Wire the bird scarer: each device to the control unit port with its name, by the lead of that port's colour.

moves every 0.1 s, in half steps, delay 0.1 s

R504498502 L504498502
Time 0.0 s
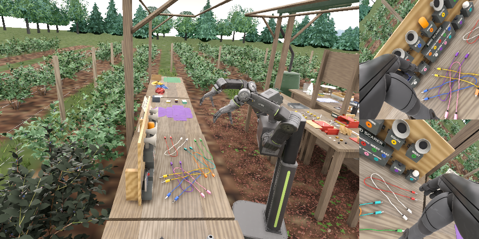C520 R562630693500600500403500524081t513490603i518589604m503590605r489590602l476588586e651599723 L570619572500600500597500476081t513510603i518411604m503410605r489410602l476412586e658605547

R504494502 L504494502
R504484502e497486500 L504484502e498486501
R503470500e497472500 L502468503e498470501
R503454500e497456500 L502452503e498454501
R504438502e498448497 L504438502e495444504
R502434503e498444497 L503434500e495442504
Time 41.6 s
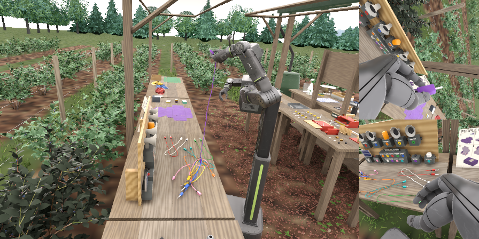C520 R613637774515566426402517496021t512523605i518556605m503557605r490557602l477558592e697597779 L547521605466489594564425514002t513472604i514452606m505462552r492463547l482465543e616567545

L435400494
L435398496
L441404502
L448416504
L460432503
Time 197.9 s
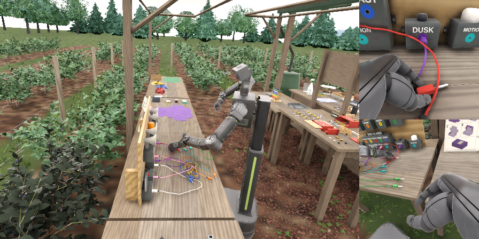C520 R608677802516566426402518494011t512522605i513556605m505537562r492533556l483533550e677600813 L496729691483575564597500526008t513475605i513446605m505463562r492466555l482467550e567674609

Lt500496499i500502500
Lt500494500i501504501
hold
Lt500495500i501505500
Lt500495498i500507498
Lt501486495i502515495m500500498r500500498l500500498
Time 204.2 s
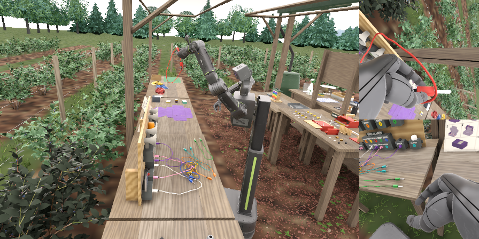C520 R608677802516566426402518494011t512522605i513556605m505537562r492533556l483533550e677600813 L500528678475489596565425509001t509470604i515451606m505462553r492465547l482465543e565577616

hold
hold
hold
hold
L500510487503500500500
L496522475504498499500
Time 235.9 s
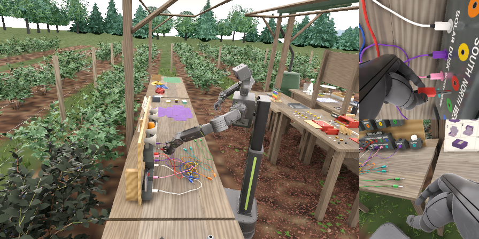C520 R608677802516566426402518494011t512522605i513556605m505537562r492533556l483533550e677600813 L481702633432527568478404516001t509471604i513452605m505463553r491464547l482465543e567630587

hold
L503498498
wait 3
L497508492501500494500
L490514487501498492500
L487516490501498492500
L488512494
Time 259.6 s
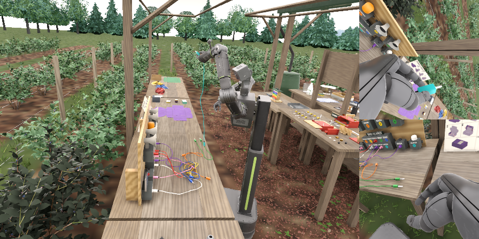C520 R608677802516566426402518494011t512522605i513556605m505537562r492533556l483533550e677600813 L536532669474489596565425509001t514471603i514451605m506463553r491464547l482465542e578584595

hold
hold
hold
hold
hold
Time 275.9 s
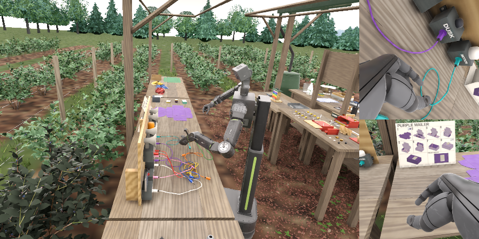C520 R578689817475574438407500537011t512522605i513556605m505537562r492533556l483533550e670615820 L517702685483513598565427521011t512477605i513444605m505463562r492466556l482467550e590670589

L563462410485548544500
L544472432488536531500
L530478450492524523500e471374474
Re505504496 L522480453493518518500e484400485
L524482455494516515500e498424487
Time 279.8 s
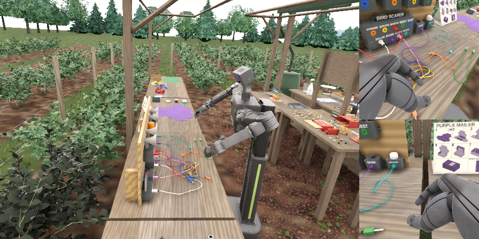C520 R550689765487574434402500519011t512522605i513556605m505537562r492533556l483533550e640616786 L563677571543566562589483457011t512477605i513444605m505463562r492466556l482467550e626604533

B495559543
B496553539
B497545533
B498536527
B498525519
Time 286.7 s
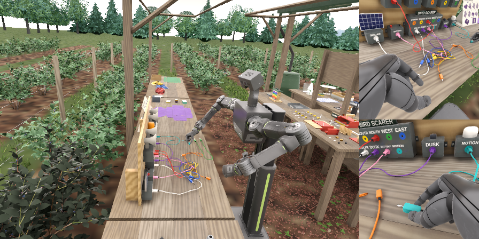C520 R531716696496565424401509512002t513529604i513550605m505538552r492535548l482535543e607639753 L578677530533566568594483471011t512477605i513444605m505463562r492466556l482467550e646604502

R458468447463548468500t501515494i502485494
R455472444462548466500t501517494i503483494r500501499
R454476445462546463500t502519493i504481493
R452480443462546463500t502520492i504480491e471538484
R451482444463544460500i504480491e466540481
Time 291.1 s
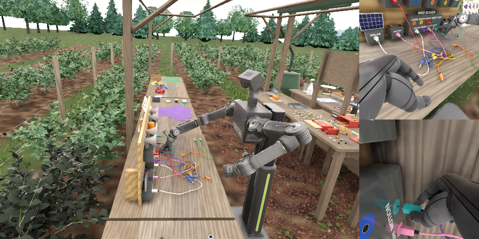C520 R473720657436520426511598518002t512529604i514550606m505538552r491536547l482535543e565668713 L578677530533566568594483471011t512477605i513444605m505463562r492466556l482467550e646604502

hold
hold
Rt502512496i502487495
Rt502514495i502485494
Rt502516494i502483493
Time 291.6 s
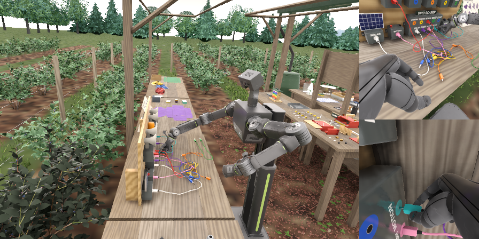C520 R472720657434521428511598518002t512530604i514550606m505538552r491536547l482535543e565668712 L578677530533566568594483471011t512477605i513444605m505463562r492466556l482467550e646604502

Rt503518493i503482492
Rt504523490i505477489m500500501
R497498502500502497500t505527488i505474487
R493496500501502494500t504527487i502473486
R490496500500502493500
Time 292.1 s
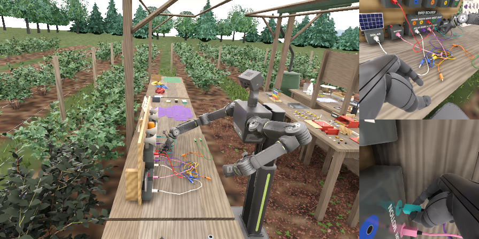C520 R472720657434521428512598518001t511530604i513549605m505538553r491536547l482535543e564668712 L578677530533566568594483471011t512477605i513444605m505463562r492466556l482467550e646604502

R487496500498502491500
R484496499498502491500
R484494499500502490500
R484494499500502490500
R482494499501502492500
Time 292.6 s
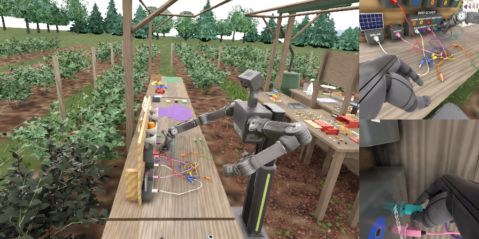C520 R470720657435526429519597518000t508532603i513550605m505538553r491536547l482535543e562667709 L578677530533566568594483471011t512477605i513444605m505463562r492466556l482467550e646604502

R482496499501502494500
R482498499
R486498501499502498500
hold
R487500500
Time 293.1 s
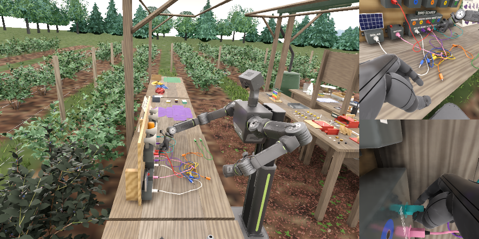C520 R468720657435528429523596518000t507532603i513550606m505538553r491536547l482535543e560666706 L578677530533566568594483471011t512477605i513444605m505463562r492466556l482467550e646604502

hold
hold
hold
R501500502
R511500504t508519492i504478490
R512500503t502507498i501492498
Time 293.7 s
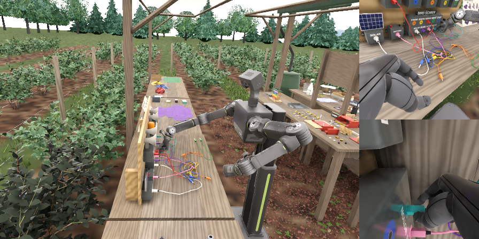C520 R468720657435528429523596517000t506532603i513550606m505538553r491536547l482535543e560666707 L578677530533566568594483471011t512477605i513444605m505463562r492466556l482467550e646604502

Rt499500500i500501500
Rt499499500
R507498502t499499499i499502499
Rt499499499i499502500
Rt501495500i500506500m500500501r500499501l500499501
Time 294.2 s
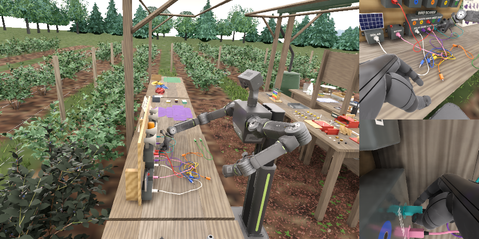C520 R469720658435528429523596517004t506529603i513553605m505538553r491536547l482535543e561666708 L578677530533566568594483471011t512477605i513444605m505463562r492466556l482467550e646604502

Rt504494501i500505500m500500502l500500502
Rt505495501i500503500m500499503r500499504l500499503
Rt505497501m500499506l501498505
R504498505m500499504r500499506
R510492523501500502500i500499500l500499502e506490521
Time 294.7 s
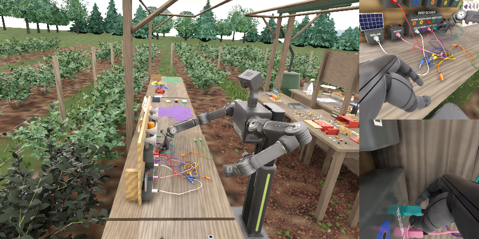C520 R469720658435528429523596517011t511523604i513557606m505537557r492535550l482534547e561666708 L578677530533566568594483471011t512477605i513444605m505463562r492466556l482467550e646604502

R521484542504498502500m500500502r500499504l500500501
R549478558505492504500t501500500r500500502l500500501
R581478562508486504500m500500502
R616474561516478508500m500500502r500500501l500500501
R641468554522472513500l500500501
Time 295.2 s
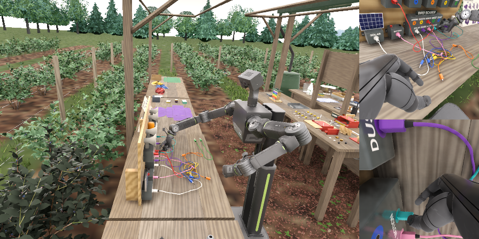C520 R477717666437529428520596522011t512523604i513557606m505537560r492534555l482533549e569663723 L578677530533566568594483471011t512477605i513444605m505463562r492466556l482467550e646604502

R652462546533466520500m500500502
R652462536542462529500
R633470527548460537500
R609482518551462542500
R584492512554464545500e550476537
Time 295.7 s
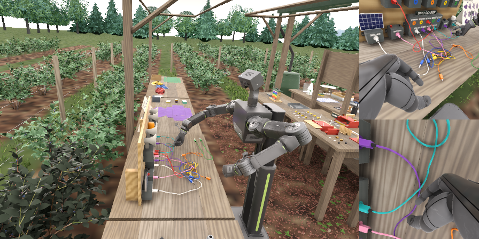C520 R505711674448539424496588548011t512523604i513557606m505536562r492534556l482533550e587655742 L578677530533566568594483471011t512477605i513444605m505463562r492466556l482467550e646604502

R566500508558466547500e540494523
R555506504559468546500e538516511
R548510501561470544500e541538502
R549516498564472542500e540550493
R548524497566476538500
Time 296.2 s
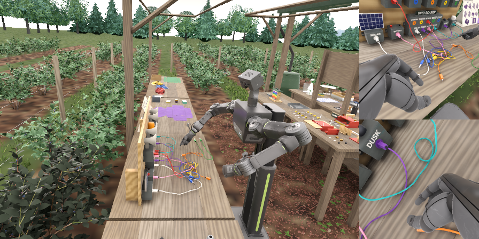C520 R517713676451553431460556572011t512523604i513557606m505536562r492534556l482533550e595658744 L578677530533566568594483471011t512477605i513444605m505463562r492466556l482467550e646604502

R548528494567480532500
R547528492564484525500
R541524492556488518500
R535520494547492512500
R526516495534494509500e508534481
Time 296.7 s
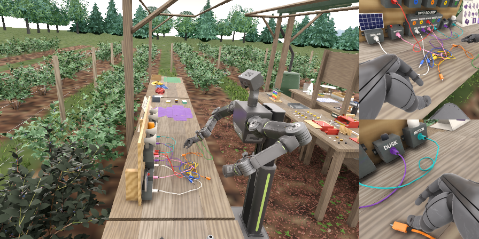C520 R527719675447571453442511581011t512523604i513557606m505536562r492534556l482533550e597667740 L578677530533566568594483471011t512477605i513444605m505463562r492466556l482467550e646604502

R519512496525496506500e511530484
R513506498515498504500e510520490
Re505512494
hold
hold
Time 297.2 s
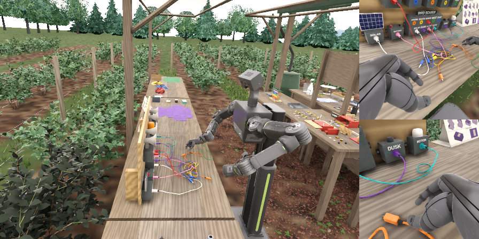C520 R529721675446574460441500580011t512523604i513557606m505536562r492534556l482533550e599670738 L578677530533566568594483471011t512477605i513444605m505463562r492466556l482467550e646604502

hold
R490500487e499516488
R481502474e500534473
R468516461e501556454
R463528458e507568442
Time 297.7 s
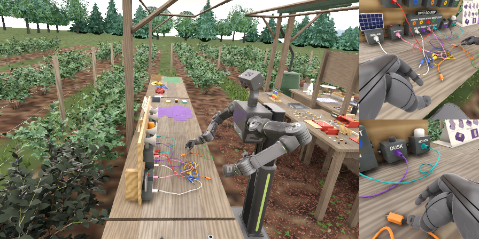C520 R526721672446574460441500580011t512523604i513557606m505536562r492534556l482533550e599675735 L578677530533566568594483471011t512477605i513444605m505463562r492466556l482467550e646604502

R471538464e514564445
R480540477e513548458
R492534489
R498526497
R500514500
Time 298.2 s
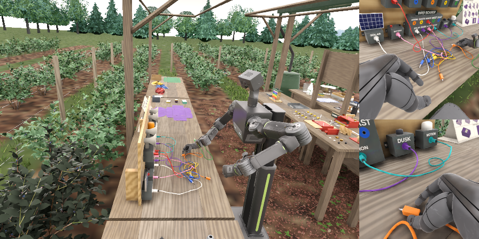C520 R522729667446574460441500580011t512523604i513557606m505536562r492534556l482533550e601684727 L578677530533566568594483471011t512477605i513444605m505463562r492466556l482467550e646604502

hold
hold
Rt500502500i500496500
Rt500504500i500494500
Rt500504500i500494500
Rt500504500i501494500
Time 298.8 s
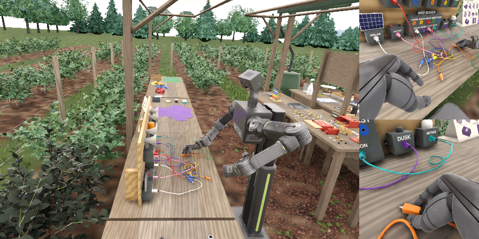C520 R522729667446574460441500580007t513525604i513553606m505536562r492534556l482533550e601684727 L578677530533566568594483471011t512477605i513444605m505463562r492466556l482467550e646604502

R501500502t500504500i501494500
Rt500504500
Rt500506498i501491497m500500499r500500499
Rt501514496i503484494m500500497r500500498l501500498
Rt501517494i503481492
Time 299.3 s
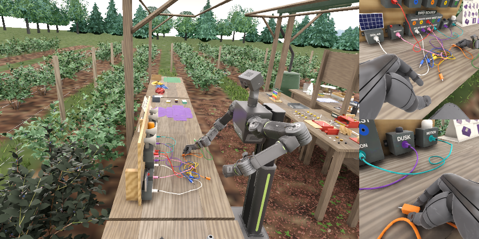C520 R522729667446574460441500580003t513527605i514548606m505537562r492534555l482533550e601684727 L578677530533566568594483471011t512477605i513444605m505463562r492466556l482467550e646604502

Rt500512497i501488496m500500497r500500497
Rm500500497l501500498
Rr500500498
Rt500513496i502487495m500500497r500500498l500500498
Rt500512497i502488496r500500498l500500498
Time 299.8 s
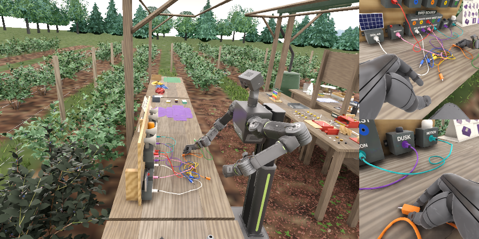C520 R522729667446574460441500580002t513527605i513548606m505537558r492534552l483533547e601684727 L578677530533566568594483471011t512477605i513444605m505463562r492466556l482467550e646604502

Rt501514496i503486495m500500497r500500498
Rt501516495i503484494r500500498l500501498
R501498502t501519493i503480492m500500498r500500498
R502486503497498500500t501513496i501487495m500501498
R502470503496496501500t500512496i500488495r500501498l500501499
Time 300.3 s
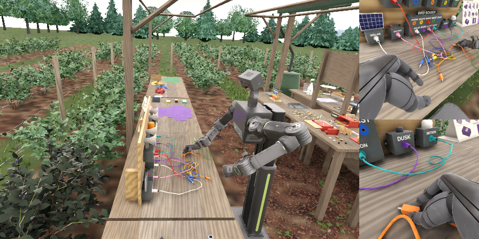C520 R522729667446574460441500580002t513528605i515548606m505537554r492533549l482534544e601684727 L578677530533566568594483471011t512477605i513444605m505463562r492466556l482467550e646604502

R498446501488492501500t501511496
R492426496483490500500t502511496
R481408484473486500500i502488496r500501499e484460532
R474394472463484500500e476458528
R469384456454484499500e467462520
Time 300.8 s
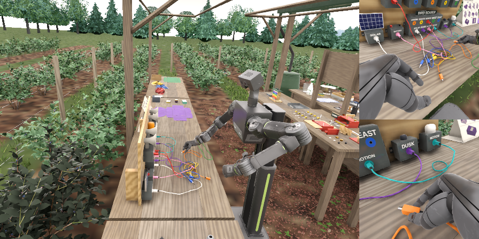C520 R520715664449568447435510575003t513527605i513548606m505538553r492535547l482535543e599678732 L578677530533566568594483471011t512477605i513444605m505463562r492466556l482467550e646604502

R467380442446486495500t502514496i502486495r499501500e460472507
R470392427442490489500t502516495i503484494e454488489
R476412415438494481500t502518494i503482492
R482436406439496476500t503520493i504480491
R487456400440500470500t503522492i502478490
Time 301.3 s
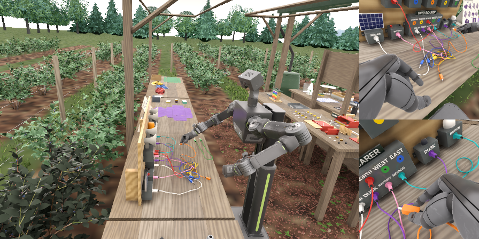C520 R514695649458546422433543561002t512528604i517547606m505538553r491536547l482535543e591676730 L578677530533566568594483471011t512477605i513444605m505463562r492466556l482467550e646604502

R489472396441502464500t505523491i501477489
R488484394443506460500t506523491i503478489e457538422
R482498393446510458500e457538412
R472508393449514456500e458536401
R456524395454522455500e460536387
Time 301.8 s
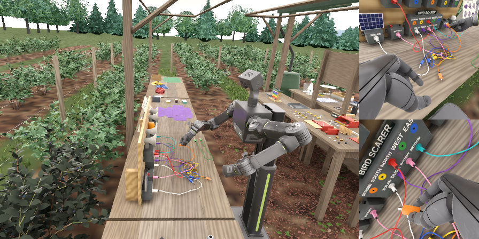C520 R511691630463526411449575543002t513527605i514547606m505538553r491536547l482535543e582684714 L578677530533566568594483471011t512477605i513444605m505463562r492466556l482467550e646604502

R437536400458528454500e463532375
R419548408462534456500e469534356
R405556417466538458500e469520353
R403556431474540462500t501523491
R405550444479538466500
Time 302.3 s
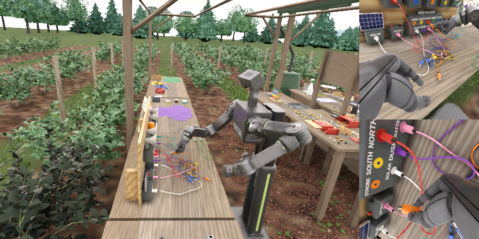C520 R494700609449514415486596524002t513527605i514547606m505538553r491536547l482535543e575689688 L578677530533566568594483471011t512477605i513444605m505463562r492466556l482467550e646604502

R417536460487534472500
R430526473490528477500
R446514485495520486500
R459506496497514492500
R474500502
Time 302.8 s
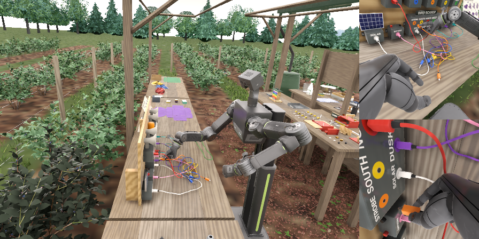C520 R481705603438516423503598518002t512528605i514547606m505538553r491536547l482535543e569684673 L578677530533566568594483471011t512477605i513444605m505463562r492466556l482467550e646604503

R485498504t503520493i504481492
Rt502514496i502487495r500501499
Rt502512497i502489496
Ri502488496
R501498504
